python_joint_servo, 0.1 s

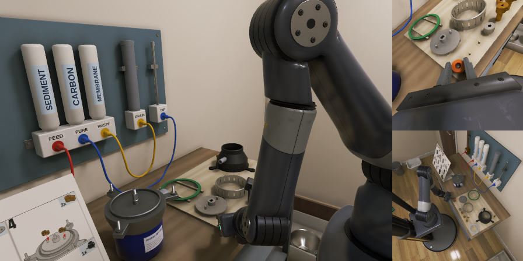R joints -49 51 120 -86 55 -11, 390 104 27, 64 -52 -57, -63 -78 0, 31. Torso joints 484. Base. Camera 100 582 457, 61 -73 -29, -77 -63 -4
arm.servo_j([-0.861, 0.890, 2.095, -1.494, 0.966, -0.185])
arm.gripper.move(0.031)
torso.move(0.484)
base.move(0.000, 0.000, 0.000)

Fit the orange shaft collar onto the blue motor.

arm.servo_j([-0.865, 0.791, 2.113, -1.445, 0.977, -0.282])
arm.gripper.move(0.000)
